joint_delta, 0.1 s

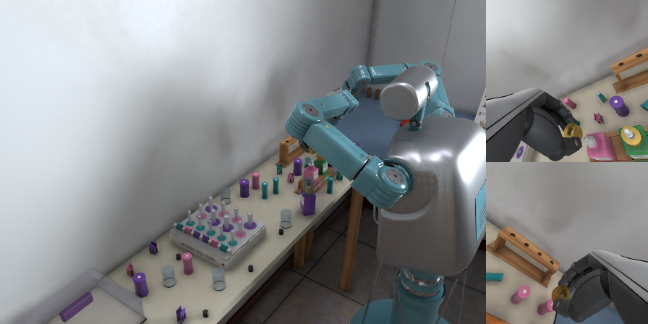R joints 138 63 -111 118 74 -76 66, 542 -298 992, 0 0 -100, 98 -17 0, 19, tips 15 29 124, 24 63 125, 6 63 125. L joints 129 4 -96 104 83 -101 123, 475 -10 983, 0 0 -100, -89 -46 0, 19, tips 16 -29 124, 24 -63 125, 6 -63 125. Torso joints 189. Base. Camera -222 1297 1784, 53 -68 -50, -79 -61 -2

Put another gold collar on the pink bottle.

R500500500500500500500485t502522492i498489496m500488495 L495499496503495503504485t501479493i498512496m500509496 B500500500
